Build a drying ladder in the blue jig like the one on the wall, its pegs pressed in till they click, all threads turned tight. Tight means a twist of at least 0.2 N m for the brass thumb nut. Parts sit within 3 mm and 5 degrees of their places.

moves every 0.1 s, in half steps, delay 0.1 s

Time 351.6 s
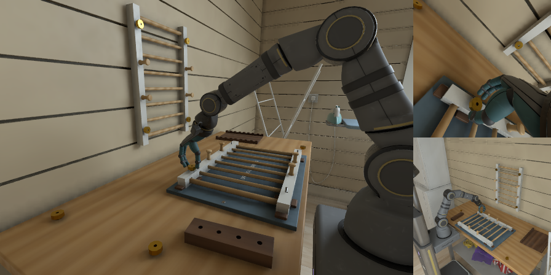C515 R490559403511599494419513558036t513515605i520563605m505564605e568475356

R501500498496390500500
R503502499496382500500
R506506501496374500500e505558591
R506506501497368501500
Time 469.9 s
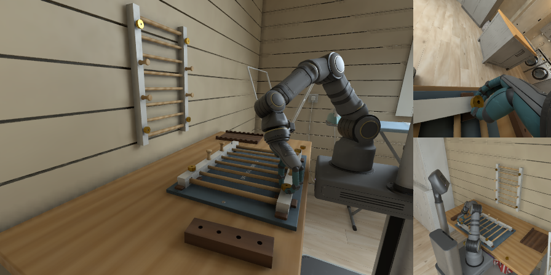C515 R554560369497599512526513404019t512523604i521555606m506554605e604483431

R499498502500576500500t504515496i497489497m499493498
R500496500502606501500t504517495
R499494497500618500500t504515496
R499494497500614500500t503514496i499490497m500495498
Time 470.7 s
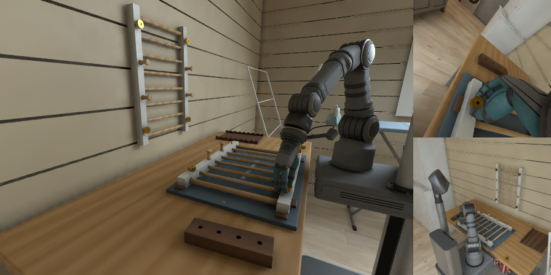C515 R554560368511599507420513442019t513522605i521554606m505553605e623473425

R494494504502602501500
R497496503502608501500
R501498503502618501500
R506498502501628503500
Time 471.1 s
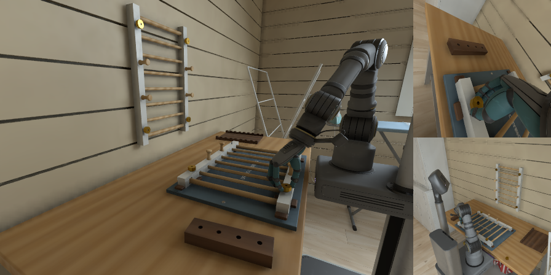C515 R554560369514599499401514503019t512522605i520554606m505553605e627474418

R506500500502634501500
R507500499502636501500e478546422
R506500500503636499500
R504500500503636499500
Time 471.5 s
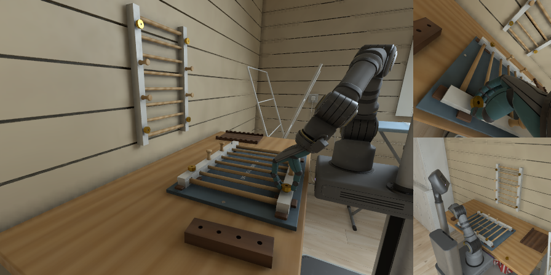C515 R554560369508599489437514576019t512523604i520555606m505554605e624479406

R503500499501636498500
R502500501501634498500
R499500502501626498500
R497500501501610498500i498488496m500493497
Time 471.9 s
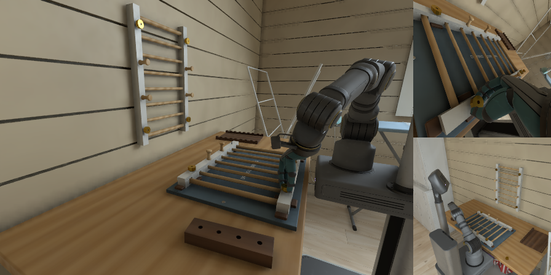C515 R555560368497599487517514598019t513523604i520555606m505554605e616491396

R497500503501570498500
R498500504499532497500
hold
hold
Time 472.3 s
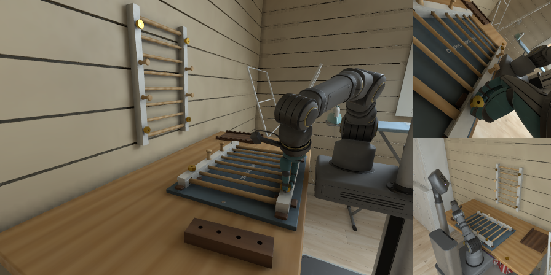C515 R554560368492599489554513583018t513523604i520555606m505554605e610498395

Rt503514496i498491498m500495499
R499500502500498500500t501505499i499497500m500498500
Rt500499500i500501500m500501500
R499500502500490500500t500499500
R498500504500460500500t500498500i500501500m500502500
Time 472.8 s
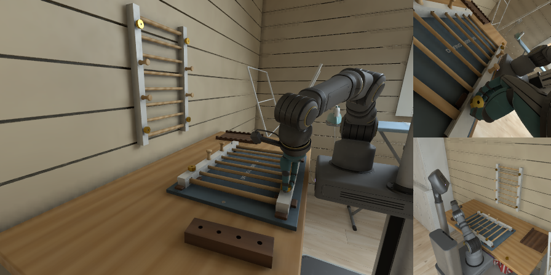C515 R554560368492599489554514583021t513521605i520557606m505555605e610498395

R500498504500424500500t500498500i500502500m500502500
R501498503500392500500t500495500i500506500m500506500
R502498501500376500500t500494500i500507499m500509500
R500498500502368501500i500505499m500506500
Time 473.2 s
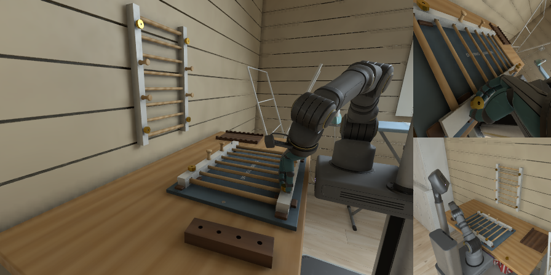C515 R554560369498599486508514599029t512518605i520560606m505559605e615492396

R500498500502366501500
R498498499502366501500t500499500
R497498501500366500500
R496496500500366500500
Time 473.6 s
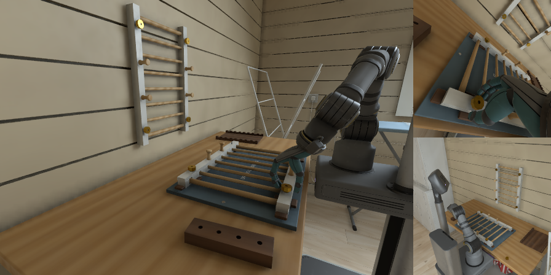C515 R555560368509599491430513571036t512515605i520564605m505564605e624481404

R495496502500368500500
R493496501500374500500
R491496501500380500500
R492496499498388499500
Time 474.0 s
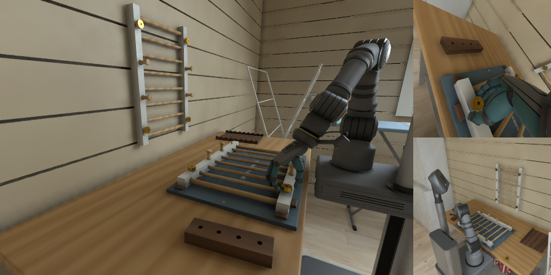C515 R554559368513599501401513496037t512515605i520564605m505564605e627474416

R496496498498396499500
R499496497498400499500
R502494494498400499500
R503496497498392499500
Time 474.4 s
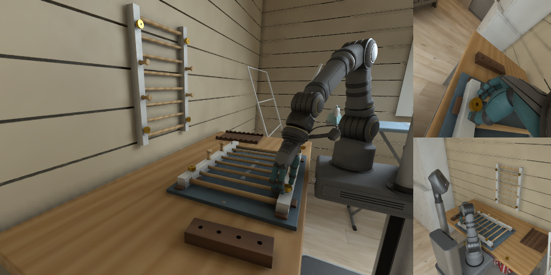C515 R553559368510599509425513435037t512515605i520564605m505564605e624473424

R504498500498384499500
R504502506498376499500
R503504508498370499500
R503504510498366499500e420554504
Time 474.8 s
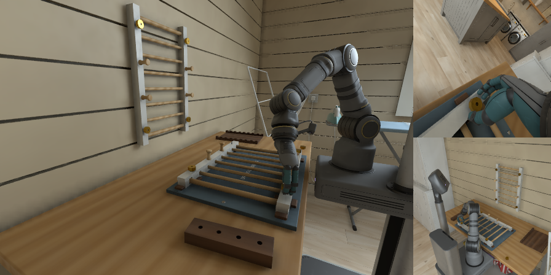C515 R554559368501599514488514402037t512515605i520564605m505564605e614477430

R503504508498364499500
R505502504500366500500
R503502503500366500500
R503500503502368501500
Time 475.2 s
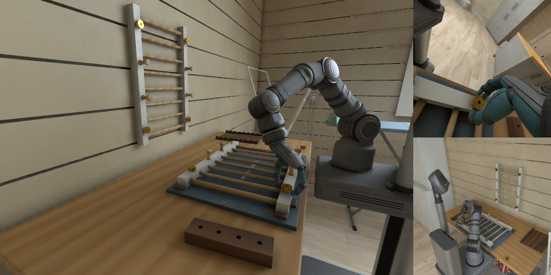C515 R554560369490599509567513427037t512515605i520564605m505564605e600487429

R504498502502366501500
R504498502502368501500
R504498502503368499500
R501500503503378499500
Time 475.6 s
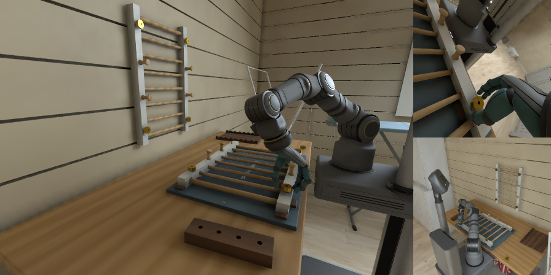C515 R554560369486599499599514503037t512515605i520564605m505564605e592499419

R499500502502392501500
R499500502500430500500
hold
R501500503500492500500
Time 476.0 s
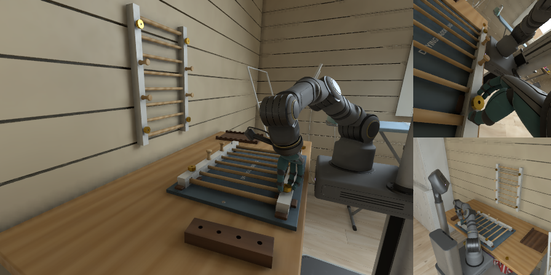C515 R554560368489599492580513558037t512515605i520564605m505564605e593503412

hold
R501498503
Rt500504500i500497500m500497500
Rt500506500i500495500m500495500
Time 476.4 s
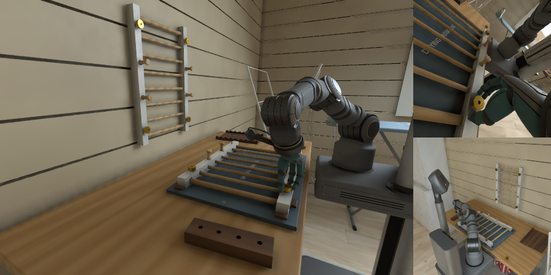C515 R554560368489599492579513559036t512515605i520564605m505564605e593503412

R501498503500502500500
Rt500505500i500495500m500495500
R501498503500502500500t500505500i500495500m500495500
R501498503500504500500t500505500i500495500m500495500
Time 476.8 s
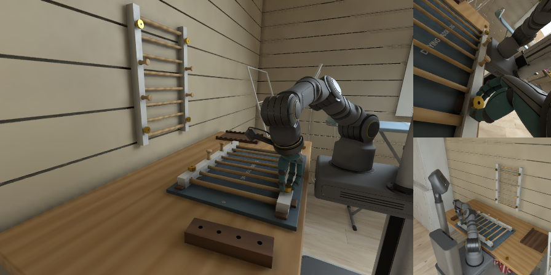C515 R554560369489599492580513559024t512521605i520558605m505558605e593503412

R499498502500512500500t500500499i500497500m500495500
R500498500500542500500t501507498m500498499
R500498500500578500500t501514496i499495498m500495497
R502498501500610500500t502520494i498491497m500492496
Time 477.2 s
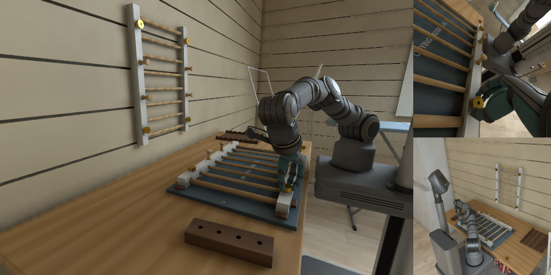C515 R554560368488599494588513545021t512522604i521556606m505556605e593503412

R502498501498626499500t503516495i498492497m500494497
R501498503498634499500t504517495i498491498m500494498
R499498502498636499500e528438559
R498500504500636500500
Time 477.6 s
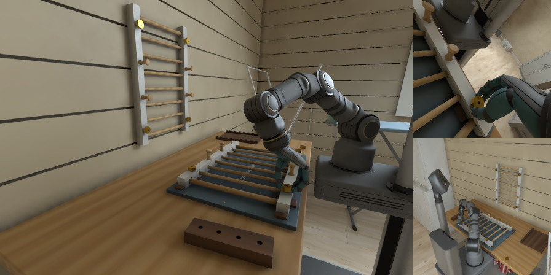C515 R554560368487599504594513469018t511524604i520556605m505555604e592498421

R496500505500636500500i499491497
R496500505500636500500
R496498505500638500500
R497496501500638500500
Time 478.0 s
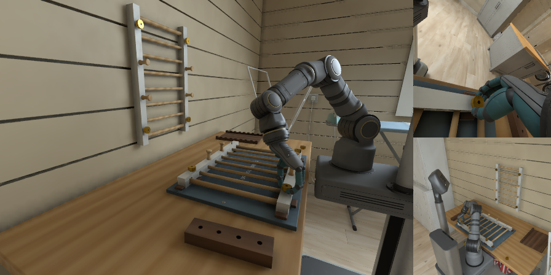C515 R554560369495599513538514408018t511524604i521556605m505555604e601486429

R498496499499636502500
R498494499499626502500
R497494497499616502500t505517494
R496494498499606502500
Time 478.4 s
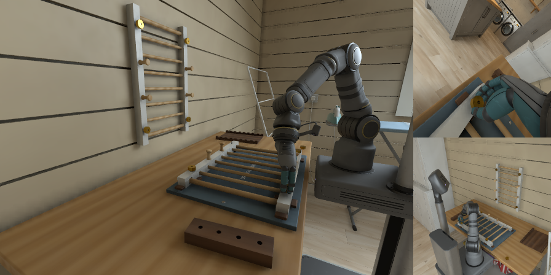C515 R554560369506599512457514411018t511524604i521556605m505554604e616476429

R496494498499600502500
R496494500499598502500
R493494501499598502500
R494494504502602501500
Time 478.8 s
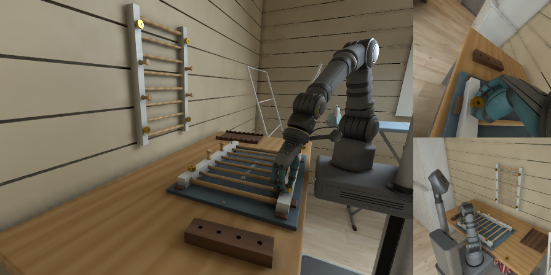C515 R554560369512599506412514455018t512523604i520555605m505553604e624473423

R497494503502606501500
R501496503502618501500
R506498502503628503500
R506500500503634503500
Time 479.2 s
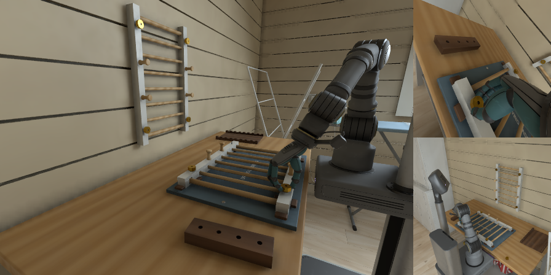C515 R554560369514599496404515523018t512523604i520555605m505554604e627474415

R506500500504636502500e477548424
R504500500502636501500
R504500500503636499500
R504500502501636498500
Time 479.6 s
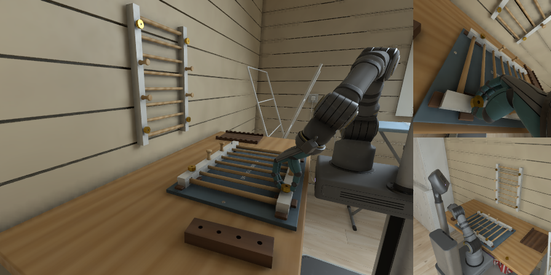C515 R555560368505599488455513588018t512524604i521556605m505554604e623482403

R501500503501634498500
R499498502501624498500
R499500502501608498500
R498500504501570498500
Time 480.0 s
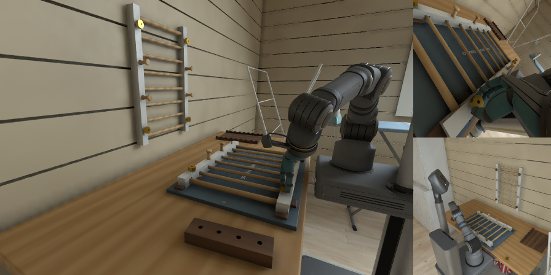C515 R554560368495599488534513593018t512524604i521556605m505554604e614494395

R498500504501534498500
hold
hold
hold
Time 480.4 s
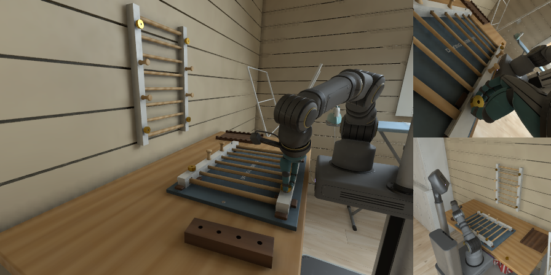C515 R554560368493599490555513583018t512524604i521556605m505554604e609498395

Rt503509498i499495499m500497499
R500500504498498499500t500501500i500499500m500499500
R500500504498496499500t500499500i500501500m500501500
R498498504500490500500t500499500i500502500m500502500
R498498504500460500500t501499500i500503500m500503500
R500496504500424500500t501498500i500503500m500503500
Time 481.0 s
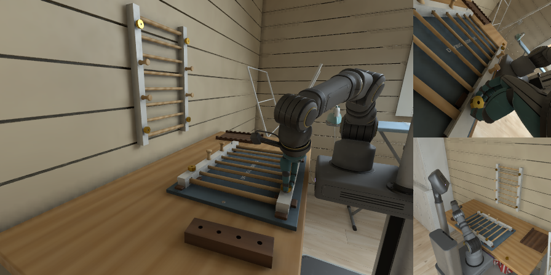C515 R554560369493599489551513585022t512522604i521558605m505556605e610497395

R503496503500392500500t501493500i500505500m500507500
R503496503500376500500t500492500
R501496503500368500500t500494500
R499498502500366500500t500498500i499501500m500502501
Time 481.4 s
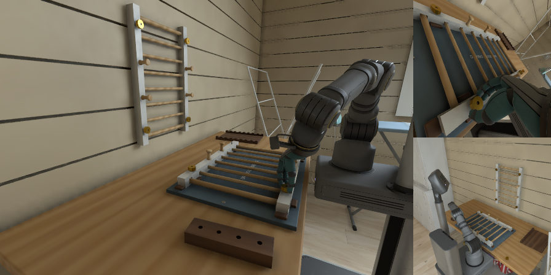C515 R555560369500599487497513599033t513516604i521562605m505562605e617490397

R497498501500366500500i499501500
R496498500500368500500t500501500
R495496502500368500500
R493496501498368499500
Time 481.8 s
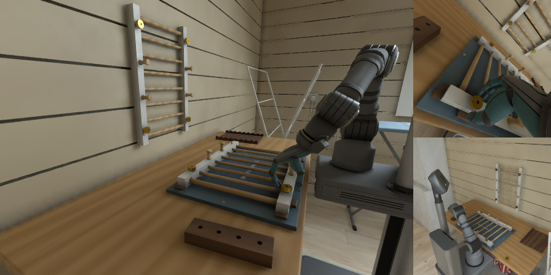C515 R555559369510599492423513562037t513514604i520563605m505564606e625478407

R490496503498372499500
R489496500497380501500
R492496499497390501500
R496496498497398501500
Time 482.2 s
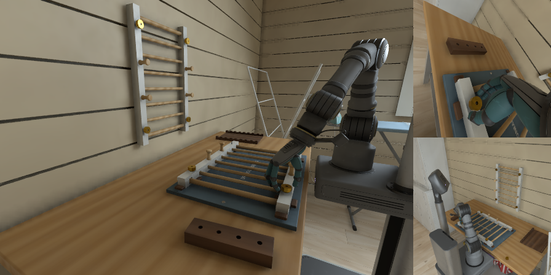C515 R554559369514599502402514486036t513515604i520564605m505564606e627473419

R499496497500400500500
R502494494500400500500
R502496496498392499500
R504498500498384499500
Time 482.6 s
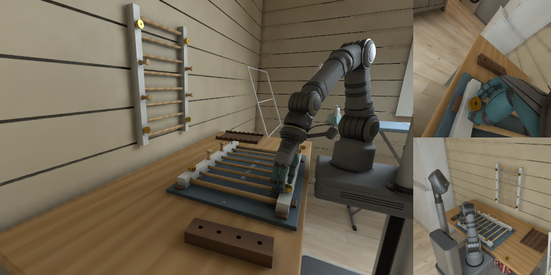C515 R553559368509599510430514430036t513515604i520564605m505564606e622473425

R502502505498374499500e431534521
R504504506499368497500
R504506506499366497500
R503504508498366499500
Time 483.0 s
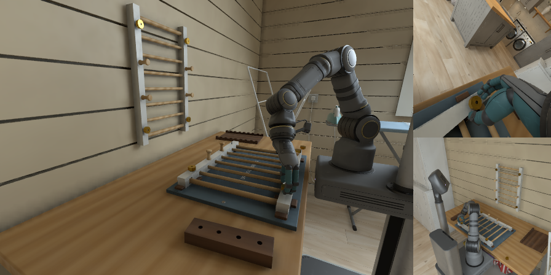C515 R554559369498599514510514401036t513515604i520564605m505564606e607481430

R502502505498366499500
R503500503500366500500
R504500502500366500500
R506498502500368500500
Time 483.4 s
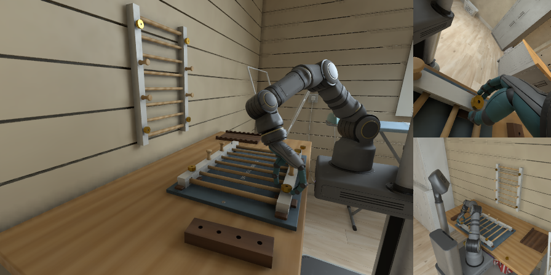C515 R554559369490599508575513435036t513515604i520564605m505564606e597491427

R506498502500368500500
R503498503502368501500
R501500503502376501500
R499502502502392501500
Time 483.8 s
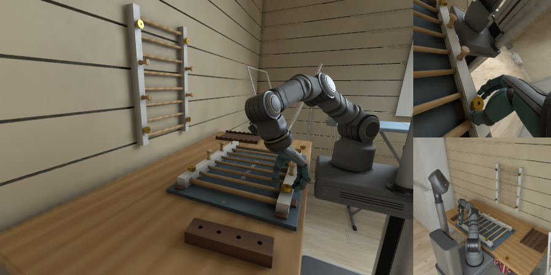C515 R554560369487599497598514513036t513515604i520564605m505564606e592501417

R499502502502430501500
hold
R501500503500492500500
hold
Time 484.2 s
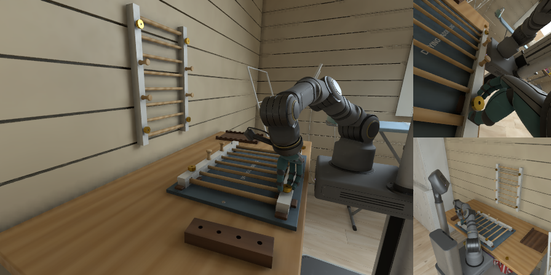C515 R554560369489599492580513559036t513515604i520564605m505564606e593503411

R501498503
Rt500503500i500498500m500497500
R501498503500502500500t500505500i500496500m500494500
Ri500496500
Rt500504500i500496500m500494500
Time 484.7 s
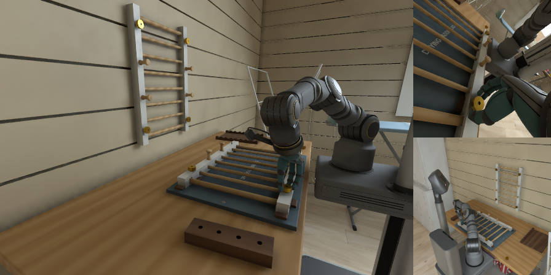C515 R554560369489599492579513559032t513517604i520562605m505561606e593503412

R499500502500502500500t500504500i500496500m500494500
R499500502500504500500t500504500i500496500m500494500
R499498502500512500500t500504500i500496500m500499499
R502498501500542500500t500499500i500496500
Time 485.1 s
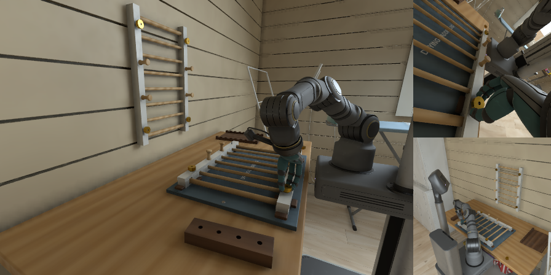C515 R554560369489599493580513558023t513521604i520557605m505556606e593503412

R502498501500578500500i500495500
R503498499500610500500t501507498i500498499m500494498
R500498500498626499500t501514496i499495498m500491497
R498498499498634499500t502520494i498492497m499488496e513448557
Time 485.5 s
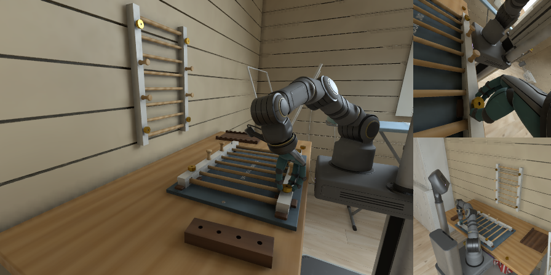C515 R554560369487599498597513521021t513521604i520554606m505557605e592502415

R497500501500634500500t501515496i499493498m499490497
R497500503500636500500t501516495i499492497m499489496
R495500502500636500500t500517495
R494500504500636500500
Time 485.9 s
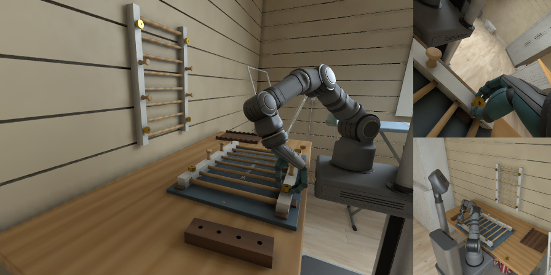C515 R554560369490599508579513441018t514524604i520554605m505555605e596492425

R494498504499636502500i498492498
R492496503501636503500
R493496501501634503500
R494496500500626500500
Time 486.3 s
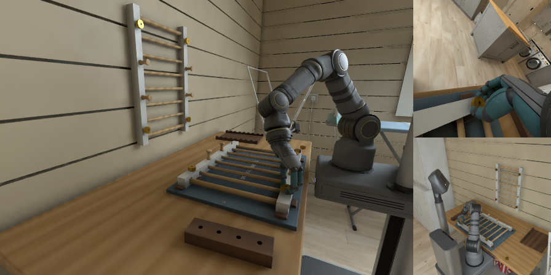C515 R554560369500599513506513401018t514524604i520554605m505555605e608480430

R496494500499616502500
R494494500499608502500
R493494501499602502500
R492494503500598500500
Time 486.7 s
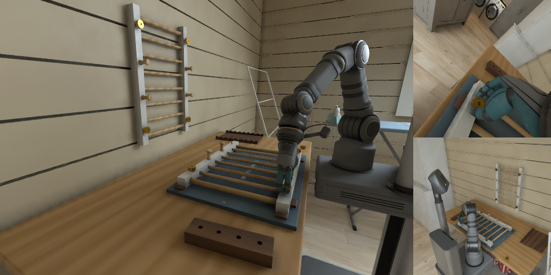C515 R554560368509599510436514425018t514523604i520554605m505555605e621474426

R493494508500598500500t499519494i499494498
R494496508502602501500
R496496509502608501500
R501498509504618502500
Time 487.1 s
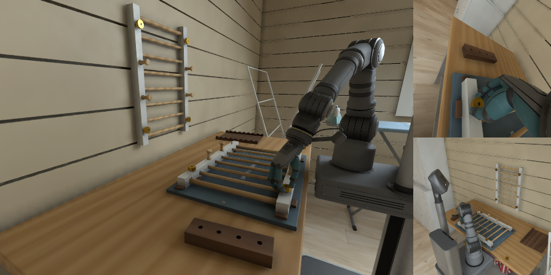C515 R554560368514599502404514477018t513523605i520553605m505554605e626473419

R503498508504628502500
R507500505504634502500e489540426
R507502503502636501500
R507502503501636503500
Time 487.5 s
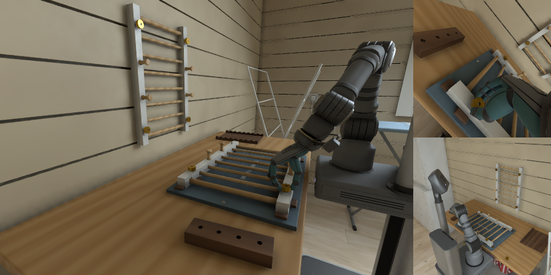C515 R554560369512599493416514552018t513523604i520553605m505555605e626478408

R506500502500636500500
R506500502500636500500t499518494
R503500503500634500500
R501500503500624500500
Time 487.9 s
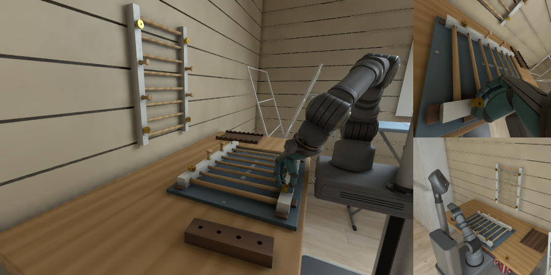C515 R554560369502599487486513598018t512523604i520554605m505555605e619488397

R499500502501608498500
R499500502501570498500
hold
hold
